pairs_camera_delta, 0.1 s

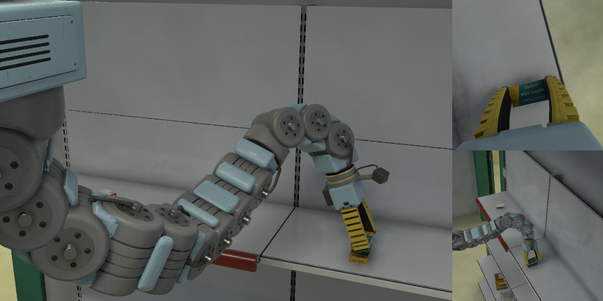R 290 186 1169, 37 92 13, -37 27 -89, 64. Base. Camera 564, 0 -95 -30

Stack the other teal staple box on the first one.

position x=+1 y=+13 z=+2 rotation rx=-0.1 ry=-0.1 rz=-0.2 grip=-5 | base forward=+0 left=+0 turn_left=+0.0
